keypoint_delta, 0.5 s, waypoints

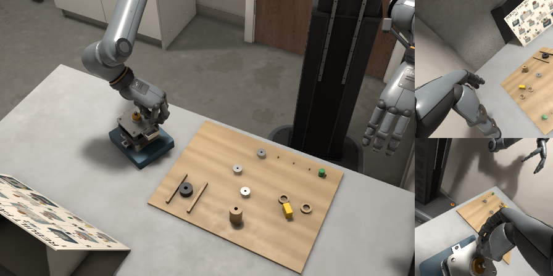R -173 919 844, 0 100 1, 96 0 -29, 15, tips 15 28 123, 25 60 125, 6 59 125, -14 43 56. L 332 722 625, 0 100 0, 56 0 83, 96, tips 17 13 122, 29 -106 123, 6 -107 125, -18 -107 121. Base. Camera 1038, -3 77 64, 100 3 0

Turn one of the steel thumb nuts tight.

R500500501515501501482501498t511531487i499484494m500485492r500499500 L500500500500500501500499501 B500500500
